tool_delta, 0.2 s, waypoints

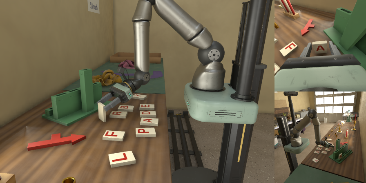R -142 309 802, -74 43 -51, -57 0 82, 60. Base. Camera 374, 0 30 96, 100 0 0

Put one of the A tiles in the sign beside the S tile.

R502499501500470500500 B500500500
